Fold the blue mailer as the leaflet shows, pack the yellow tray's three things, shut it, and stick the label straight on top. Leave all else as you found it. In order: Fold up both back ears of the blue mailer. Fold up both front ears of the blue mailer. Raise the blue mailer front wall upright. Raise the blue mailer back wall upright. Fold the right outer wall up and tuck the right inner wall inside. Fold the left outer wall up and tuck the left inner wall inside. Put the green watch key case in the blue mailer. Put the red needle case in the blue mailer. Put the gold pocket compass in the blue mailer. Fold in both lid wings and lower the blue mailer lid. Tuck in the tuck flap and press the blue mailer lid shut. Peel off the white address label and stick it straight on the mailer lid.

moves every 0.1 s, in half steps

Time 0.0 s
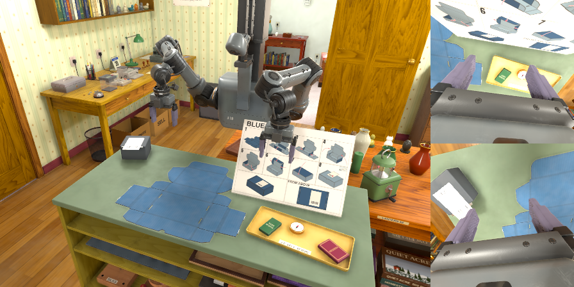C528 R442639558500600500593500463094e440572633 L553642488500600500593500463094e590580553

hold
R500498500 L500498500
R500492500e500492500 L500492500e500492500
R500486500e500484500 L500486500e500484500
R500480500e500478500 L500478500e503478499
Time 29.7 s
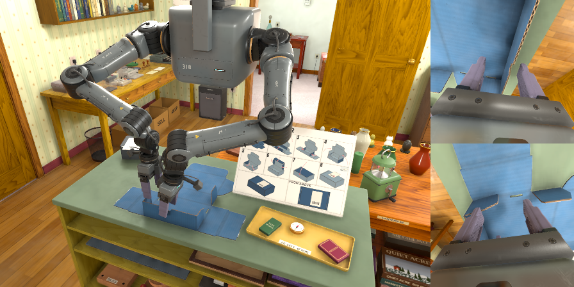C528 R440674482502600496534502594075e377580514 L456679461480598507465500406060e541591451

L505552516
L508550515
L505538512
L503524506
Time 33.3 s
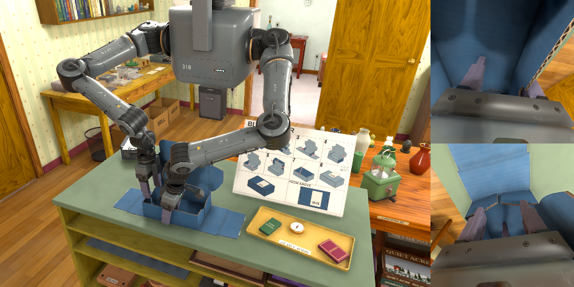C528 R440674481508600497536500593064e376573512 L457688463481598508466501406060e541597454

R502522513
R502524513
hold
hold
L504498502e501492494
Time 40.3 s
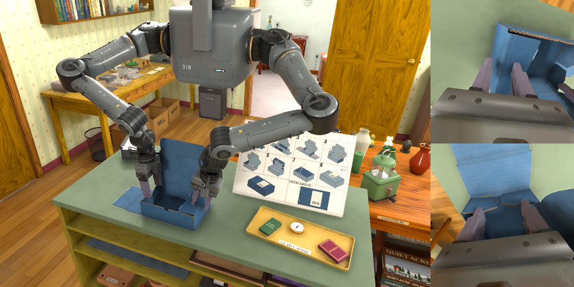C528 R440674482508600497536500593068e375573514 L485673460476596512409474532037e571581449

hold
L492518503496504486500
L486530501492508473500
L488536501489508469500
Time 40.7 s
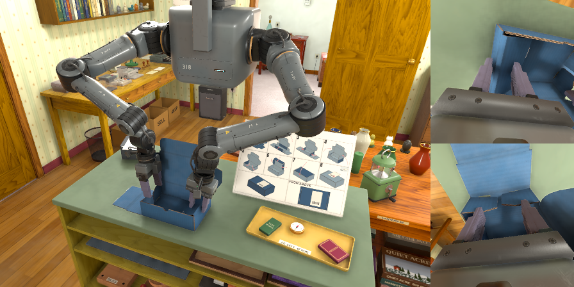C528 R440674482508600497536500593068e375573514 L483677461488599509408486537037e562582447

L504538497487504468500
L513540498487500468500
L515536497488500471500e419504503
L511524497492500480500e447496502
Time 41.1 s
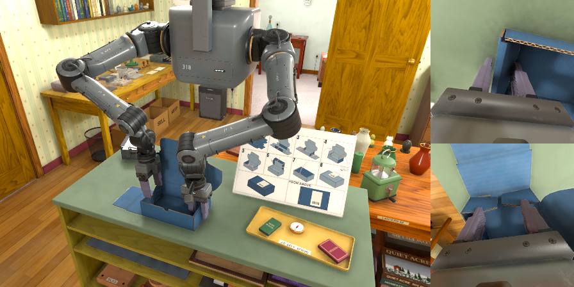C528 R440674482509600497536500593068e375573514 L484685460509600500408509538037e544584447

hold
hold
L503502499500500500463
hold
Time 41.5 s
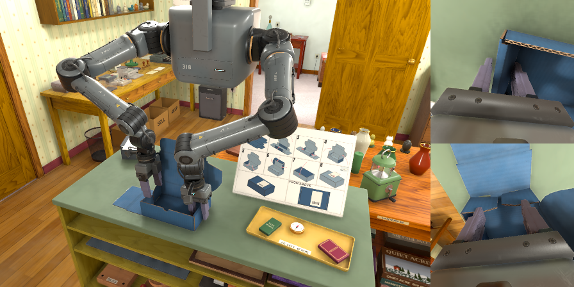C528 R440674482509600497536500593068e375573514 L485685459511599499408510538037e541584447

L502500501
hold
hold
hold
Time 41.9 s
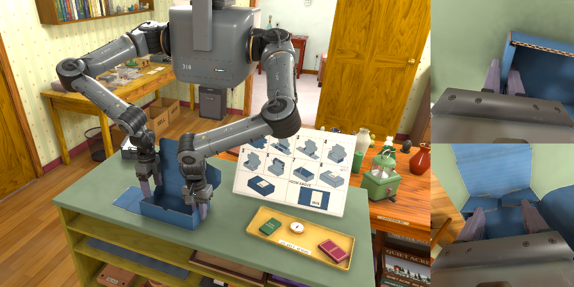C528 R440674482508600497536500593068e374573514 L485685459509600500408508538014e543583447

hold
hold
hold
L500504504502500501500
L501502503503500506500
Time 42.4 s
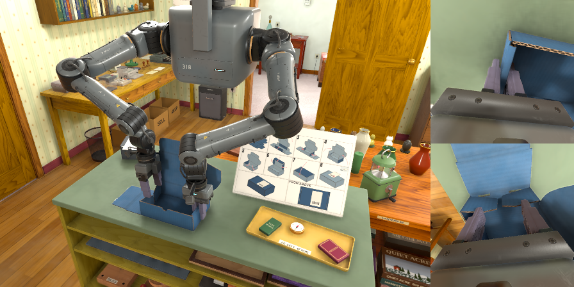C528 R440674482508600497536500593068e375573514 L485685459505600501408505538013e545583447

L504502502506498510500
L506502501504498509500
L510506498497500492500
L507510499491500475500e429494501
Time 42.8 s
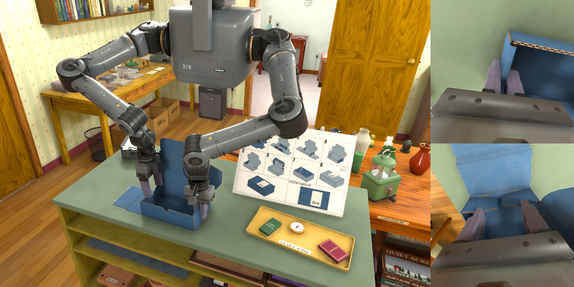C528 R441674482509600497536500593068e375573514 L486685459505600501408504538013e548583447

L509514500488500467500e397486502
L509518500486500463500e388488511
L513522500487500461500e382494522
L512524499486500463500e387502531
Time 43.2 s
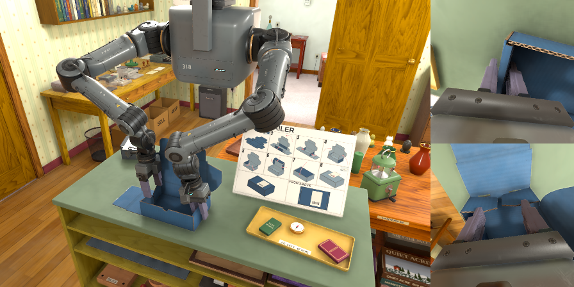C528 R440674482508600497536500593068e375573514 L487685458524597493411525537022e531579447

L511524501490500472500e418508527
hold
hold
hold
L508514502496498486510
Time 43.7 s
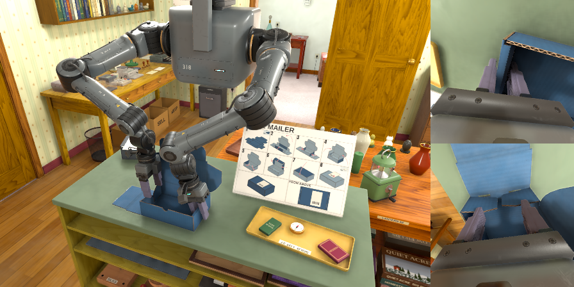C528 R440674482508600497536500593068e375573514 L487685458527596492412528537024e525577448

L507506504497498489500e468498510
L507504504
R497504505500500500460 L507504504497500489500
R493480505500500500460 L503506504502500501500
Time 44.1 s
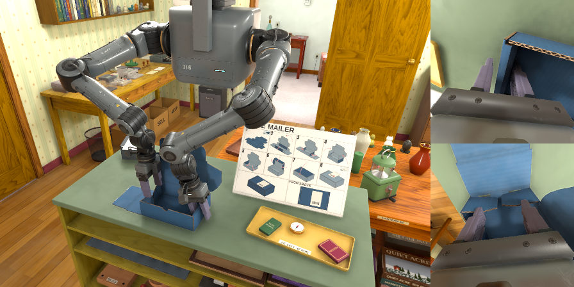C528 R440673483509600497536499593068e374573514 L487685459528596492412529537034e524576448

R483456507499496502460 L494502503509498521500
R462462507499474502500 L496498500511498531500
R440484516500448504500 L496496500511498531475
R431498520500436504460e463468535 L494498503508500523500
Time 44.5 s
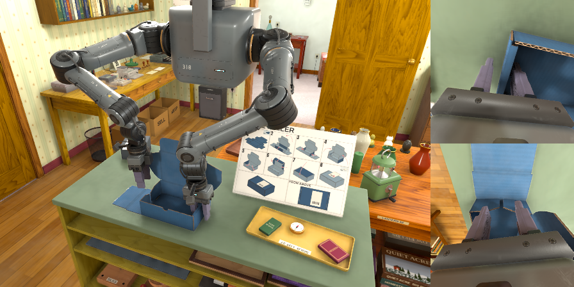C528 R430667485507600498510501600039e369567518 L486685459508600500408507537034e538575445

R430502517498432504460e468470535 L497500501506500514500
R430508522498432504468e468476540
R433514524498432504500
R435522525498430504500
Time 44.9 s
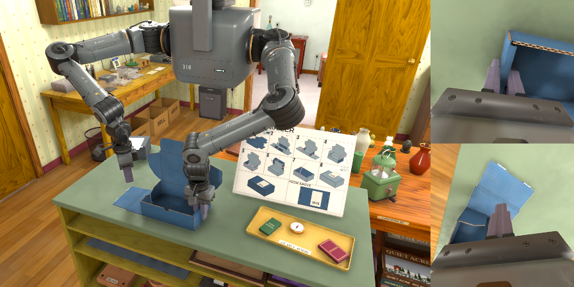C528 R415669490505600500459502591000e362562527 L486685459503600502407502538014e543575444

R439530526498430504500
R442536528500432504500 L502504501499500497500
R450542526498432504500e489498521 L500508500498500495495
R467554516498432504500e501512503
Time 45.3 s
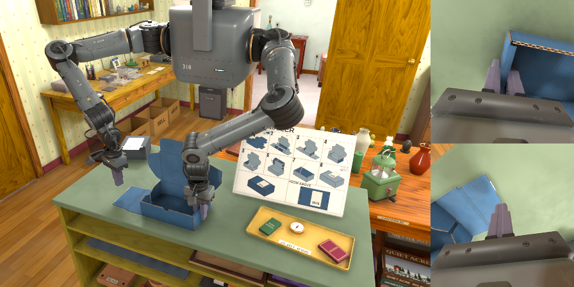C528 R403677496502600501419501559000e358562533 L485685459504600502407503538014e543575444

R485560508497436505500e507538499
R498542504498460504500 L504508500
hold
R499500497500498500500
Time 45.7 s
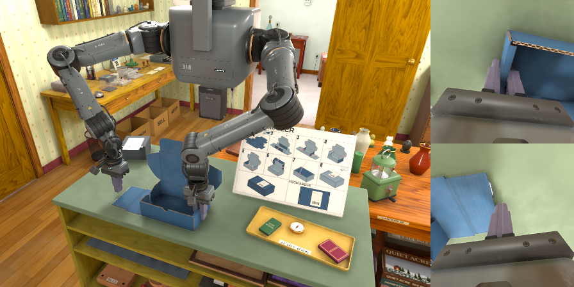C528 R402684496500600500407500538000e359567533 L485685459504600502407503538014e543575444

R500500500
hold
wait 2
R500516500
R501532498
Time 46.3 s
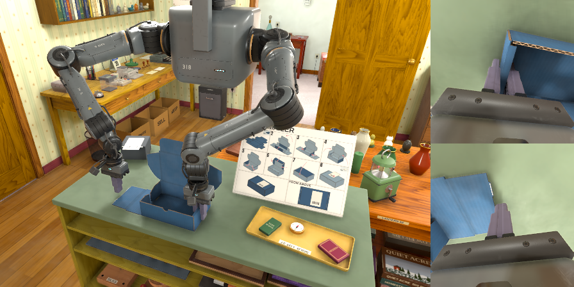C528 R402686496500600500407500538000e360567533 L485685459504600502407503538014e543575444

R503528499
R508512497
R511504497
R514502494501500498500
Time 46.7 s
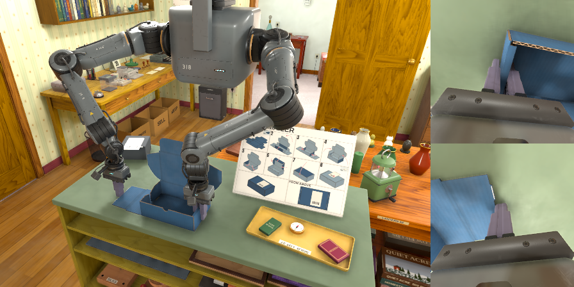C528 R403689495500600501407499538000e361570531 L485685459504600502407503538014e543575444

R511500497513500493500
R511498497524500488500
R511490497518500491500
R511480497506500494500
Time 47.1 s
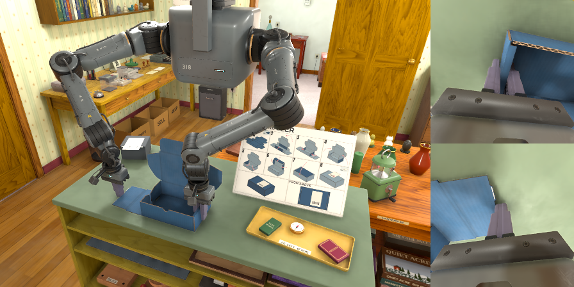C528 R404688495504599512408499538000e364570527 L486685459504600502407503538014e543575444

R513468498498500490500
R516464495495500484500
R520464492489500478500
R525466491485502476500
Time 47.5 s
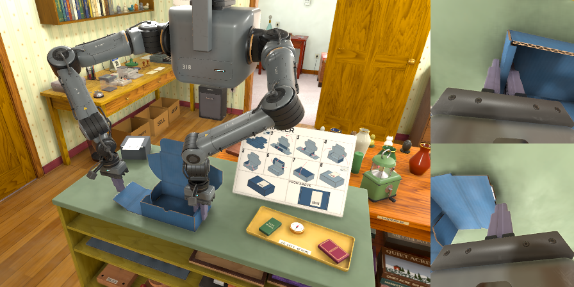C528 R406681494513599509408509538000e360566532 L486685459504600502408503538014e543575444

R541474486484502483500
R553482481485500490537
R539490487489500494500
R516496495
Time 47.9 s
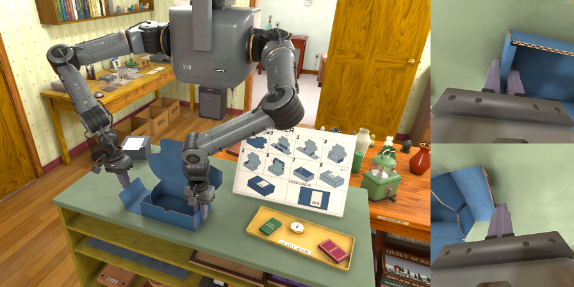C528 R414677491521598499409520537000e358566536 L486685459504600502408503538014e543575444

hold
R502502501
hold
hold
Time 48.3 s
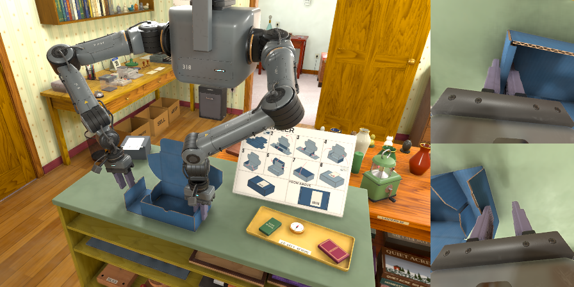C528 R414677491522598498410521537037e358566536 L486685459504600502408503538014e543575444

hold
R496540491500500509500e518516471 L500508504
R494570481499500515500e531534453
R505532482497500505500e515514476
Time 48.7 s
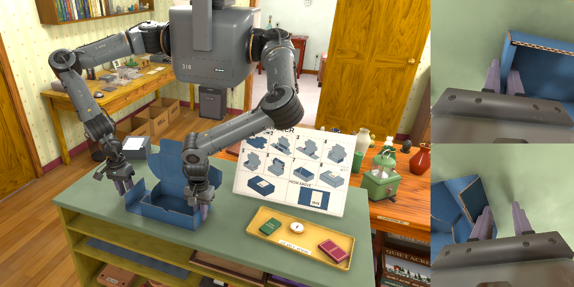C528 R413685488516599498409515537036e361569532 L486685459504600502407503537014e543575444

R514482491497502494500
R524456488495502488500
R535452485494500486500
R543460482494500486500
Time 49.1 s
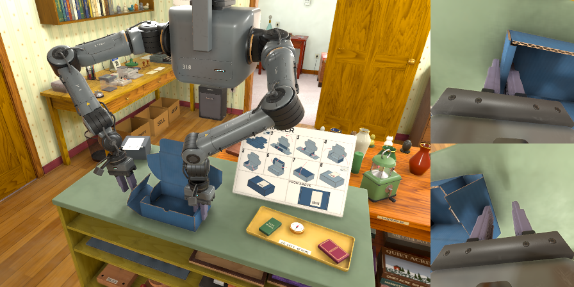C528 R419676486524597495410524537037e359567533 L486685459504600502407503537014e543575444

R549468480493500487500
R551478480495500488500
R552488478496500491500
R554496479497500494500
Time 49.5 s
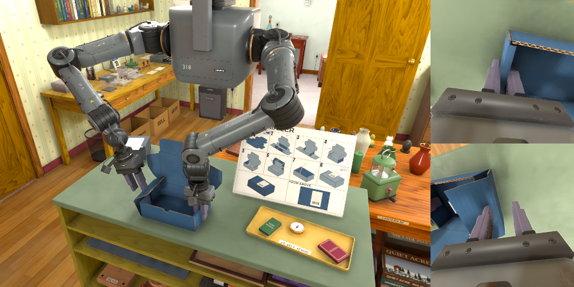C528 R430672481531595491412532536037e360567531 L486685459504600502407503537014e543575444

R554502479498500499500
R549508480503500508500
R542512484507500513500e545506436
R532510487504500509500e533502454
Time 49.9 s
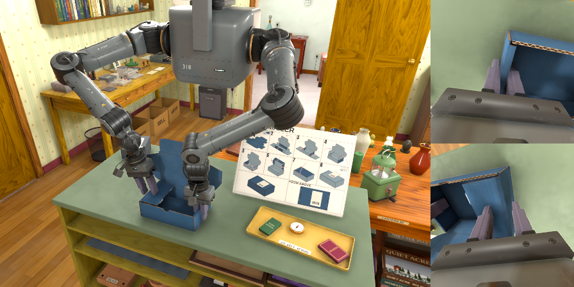C528 R440673477526596493411527537037e367569521 L486685459504600502407503537014e543575444

Re514502482
hold
R499502502
R499504502
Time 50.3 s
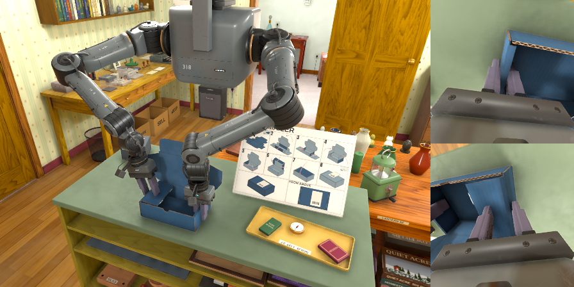C528 R440673477525597493411526537037e369569519 L486685459504600502407503537014e543575444

R498514499505498512500
R497528496510496523500
R499534497511498531500
R495538502513500532500
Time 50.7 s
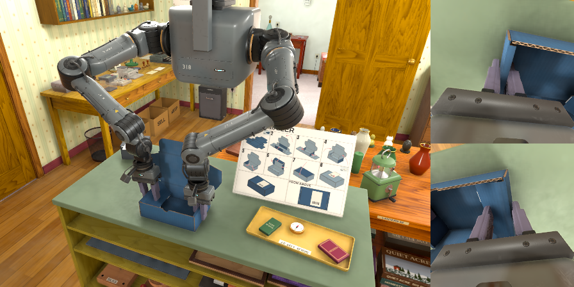C528 R440679476508600500407508537037e377571510 L486685459504600502407503537014e543575444

R491538504513498532500
R485536508512498529500
R488522505506500519500
hold
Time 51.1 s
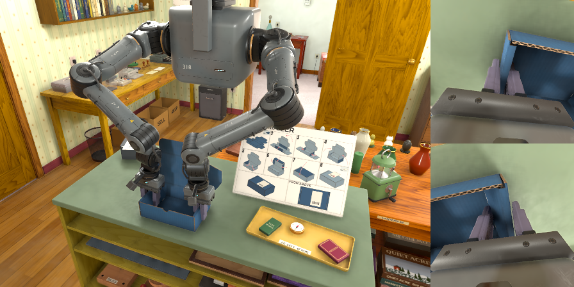C528 R438685477492599506407490536037e389574501 L486685459504600502407503537014e543575444

hold
R498502504502500501463
hold
hold
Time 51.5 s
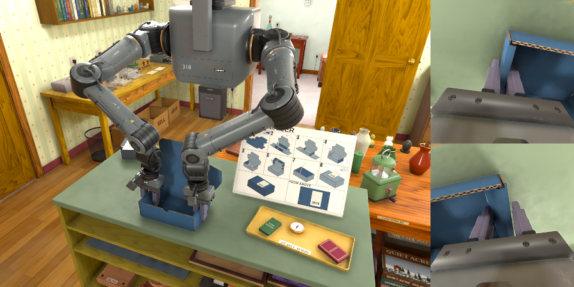C528 R437685477492599507407490536037e390574501 L486685459504600502407503537014e543575444

hold
hold
hold
hold
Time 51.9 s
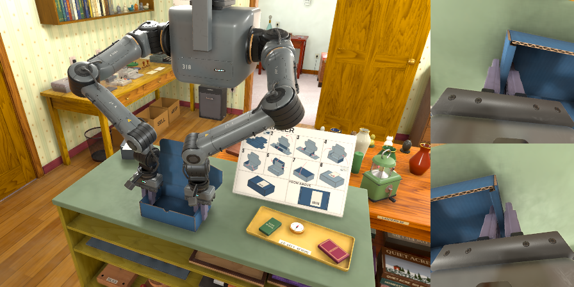C528 R436684478493600506407492536014e388574502 L486685458504600502407504537014e543575444

R506504501499500497500
R504502500497500492500
R502502501497500489500
R498504504497500492500
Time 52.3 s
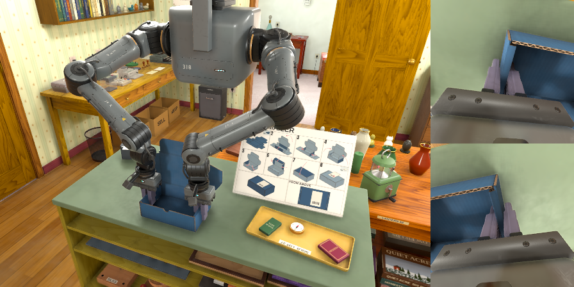C528 R437684477501600503407499536012e384574505 L486685459504600502407503537014e543575444

R495506504503500506500e516496486
R495512504510500523500
R495516504514500534500
R495520504514498537500
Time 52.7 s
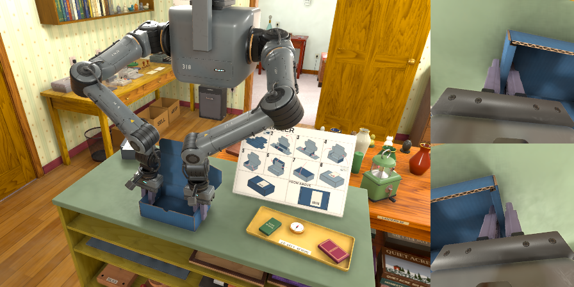C528 R435684478487599509408484536017e390573501 L486685459504600502407503537014e543575444

R495524504514498537500
R495526504514500534500
R498526504509500525500
hold
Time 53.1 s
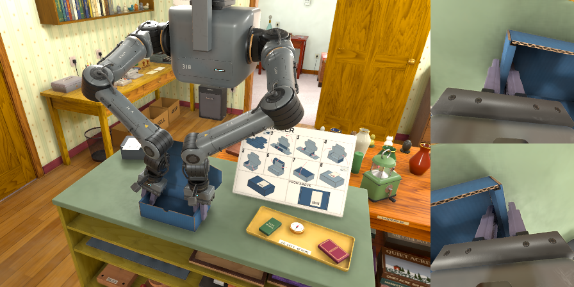C528 R435685478474595514411470535024e401575495 L486685459504600502407503537014e543575444

hold
R501516503504500509509 L502504501499500497500
R501508503e529498488 L501502498499500497516
R501506503e533496485 L501500498
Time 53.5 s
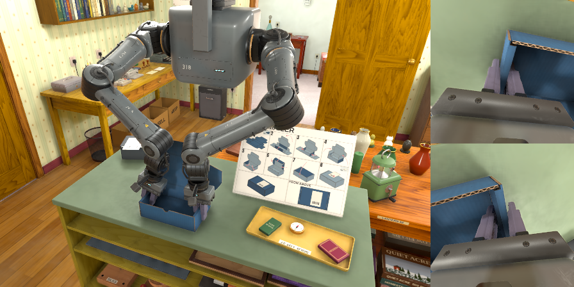C528 R435685478474596514411471535024e402574495 L486685458504600502407503537014e543575444

hold
hold
hold
hold
